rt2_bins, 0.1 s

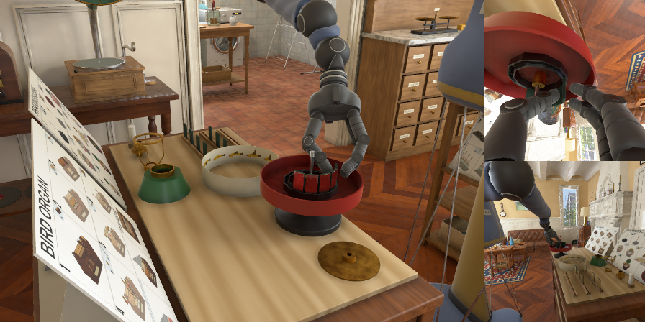R 641 88 138, 27 63 -73, -90 43 4, 16, tips 0 -20 176, 15 19 178, -15 19 178. Camera 1069 731 493, -30 -86 -42, -94 33 0

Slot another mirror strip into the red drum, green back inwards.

0 128 127 140 128 128 128 226 128 128 128 128 128 128 128 128 128
